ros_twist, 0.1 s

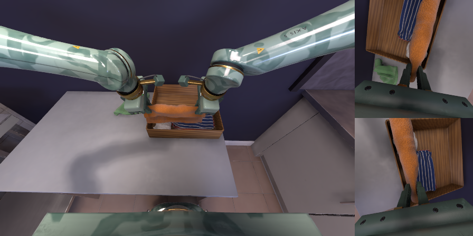R 462 -79 998, 29 14 -94, 96 -1 30, 17. L 467 113 998, 30 -15 -94, -95 0 -31, 16. Base. Head 0 52. Camera 153 1 1338, 62 0 -79, 0 -100 0

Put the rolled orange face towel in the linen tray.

right_twist: {linear: {x: 0.000, y: 0.000, z: 0.000}, angular: {x: 0.00, y: 0.00, z: 0.00}}
right_gripper: {position: 0.016}
left_twist: {linear: {x: 0.000, y: 0.000, z: 0.000}, angular: {x: 0.00, y: 0.00, z: 0.00}}
left_gripper: {position: 0.016}
cmd_vel: {linear: {x: 0.000, y: -0.040}, angular: {z: 0.00}}
head: {pan: 0.00, tilt: 0.00}
